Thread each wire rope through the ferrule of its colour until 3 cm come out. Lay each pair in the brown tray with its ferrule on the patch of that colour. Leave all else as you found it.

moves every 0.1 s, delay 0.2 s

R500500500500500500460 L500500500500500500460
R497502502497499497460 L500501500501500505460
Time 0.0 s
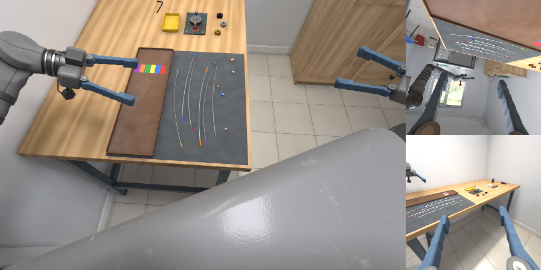C562 R606608366428521566564486575124e619612248 L454608350591541507491503600124e377593264

R491505505493496493460 L499504500503499513460
R485508509489493489500 L498505500505499520500
R480510511486491486500 L497507500506499523460
R477511512485489485460 L497507501506499525460
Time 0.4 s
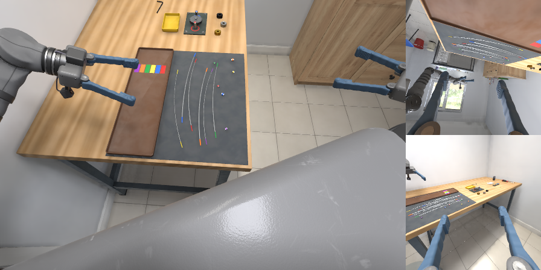C562 R604609367427529562561487578106e622609250 L454609350587549509490500600101e376591265

R476511513484488485460 L497507501506500525460
R476511513484487486460 L497506500505502525460
R476511513485487487470 L496506500504503524460
R476511512486486488500 L496506500503504523462
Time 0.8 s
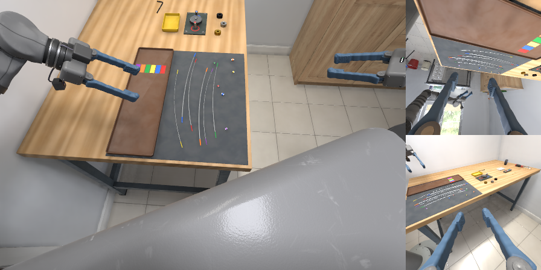C562 R596613371426549547549491587029e632598260 L453611350571570512492491599052e373583267

R477511512487486488500 L497506500503504522500
R477511512487485489500 L496506500503505522500
R477510512488485490500 L496506499502506521500
R476510512489485491500 L496505499502507521500
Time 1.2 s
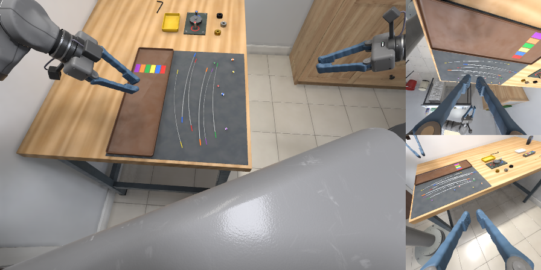C562 R589616375428564527535499594016e638586274 L452613350553584512499486599014e373575273

R476509512490484492500 L496505499501508520500
R479509512492485493500e497455552 L497504500501508518500
R484507510493488495500e494462544 L497504500500507515500
R488506508495490496500e492477534 L498503500500506512500
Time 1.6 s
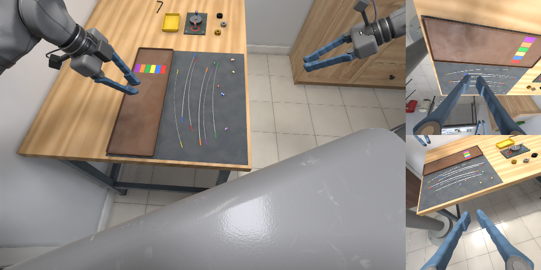C562 R580620379431572505516509598016e639571292 L451615349533594510511486598014e376566279

R490505507496492496500e489490529 L498503499500505510500
R489506507496490496500 L498503499500506511500
R486507509496489496500 L498503500501508512500
R482508510496486497500 L498504500500509513500
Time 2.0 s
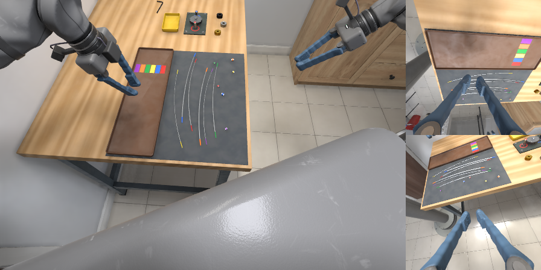C562 R577621381434575494507514599016e635566302 L450616349522597508519487597014e379562283

R478508513496484497500 L498504500501511513500
R476508513496483496500 L498505499500512514500
R475508514497482496500 L497504499501513514500
R475507514498482496500 L497504500501514514500
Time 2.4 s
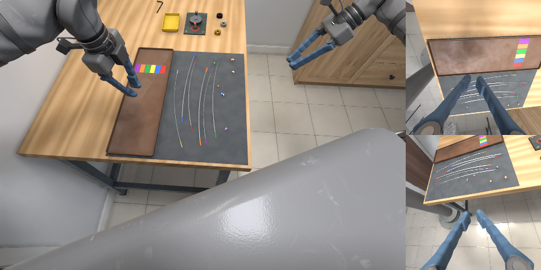C562 R570624385439577480491518598016e626574314 L450617349508599507532490594014e382556287

R476507515499481497500 L497504500501515513500
R476508515501481497500 L498504500501516512500
R476508514502480497500 L498504500501517511500e511490509
R477509514503480497500 L499504500502517511500
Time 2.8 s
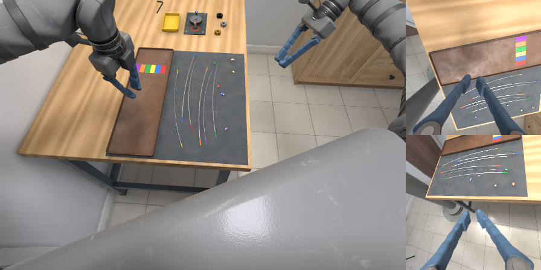C562 R564627388446578469474520595016e614575326 L449618349497600508546494589014e386551291

R477508514504480498500 L498505500502518510500
R477509515505480498500 L499504500503519509500
R477509515506480498500 L498504500503519509500
R477509515507480497500 L498504500504520508500
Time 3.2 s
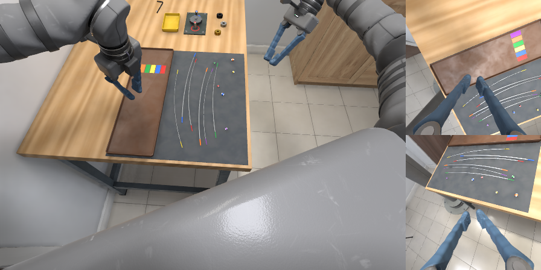C562 R556630393456580460452517586016e602573336 L449620349487598512564499577014e389548293

R478509516508480497500 L498504501504520507500
R478509516510480497500 L499504501505521506500
R477509516511480497500 L499504501506522505500
R477509516513479497500 L500504501507523505500
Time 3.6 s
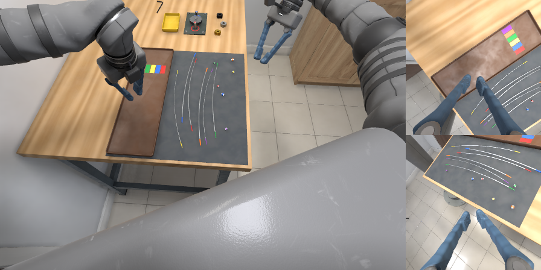C562 R549633398467585459435511575016e590571343 L448621349483596520579501561014e389545293

R477509516514479497500 L500504501508523504500
R477510517515480496500 L500504501508523503500
R477510517516481496500 L500504501509524502500e482506486
R476509517514484497500 L500504501509522501500
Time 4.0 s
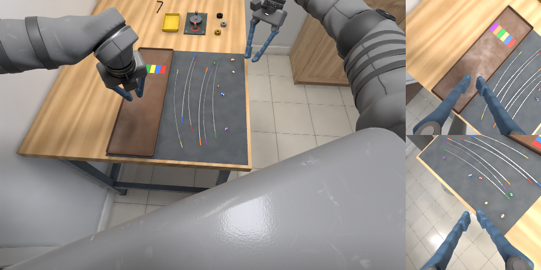C562 R543635402477591464422505562016e583570346 L448622350485594530591501542014e386544291

R478509515509489498500 L500505501508519501500
R481507513 L500505500506513500500
R488505508 L500504500504508500500
hold
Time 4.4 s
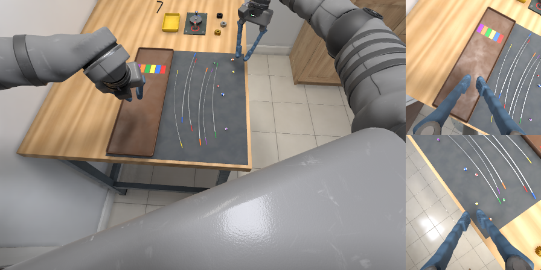C562 R536638407484595472414501551016e577570348 L448624350491591541598500522014e381547287

R498501501501500500500
hold
hold
hold
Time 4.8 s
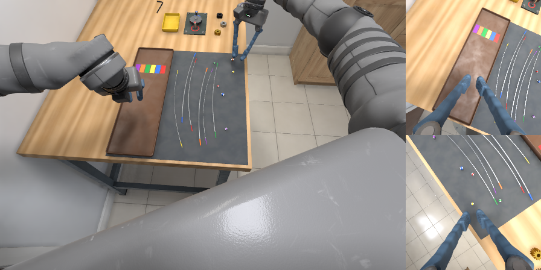C562 R534639408485595473414500550016e575570348 L448624350493590543598499519014e380547285

R496507493500499500500
R492514485500498500500
R487523477
R486527475500498501500
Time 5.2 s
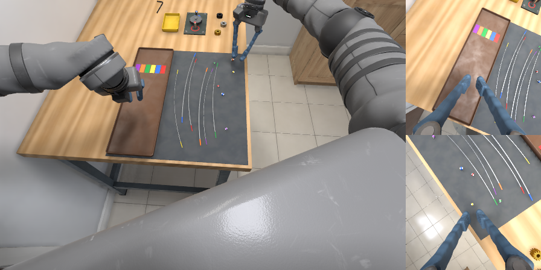C562 R533640407485595473413500550016e576572348 L448624350493590543598499519014e380547285

R489526479
R492522486
R496514493
hold
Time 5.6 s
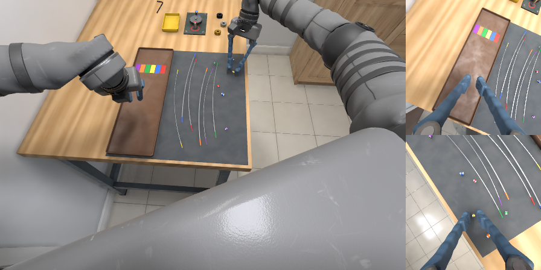C562 R530648400485595473412500548016e580578345 L448624350493590543598499519014e380547285

hold
R500501499
hold
hold
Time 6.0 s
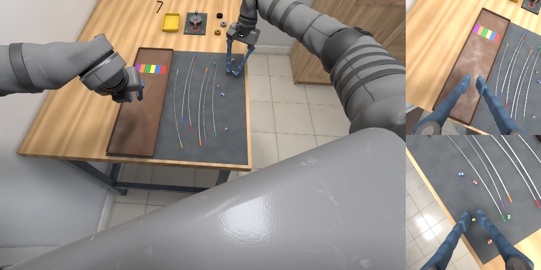C562 R529650399485595473412500548016e580579344 L448624350493590543598499519014e380547285

hold
R500502500
R500503500
R500505500
R500500500
hold
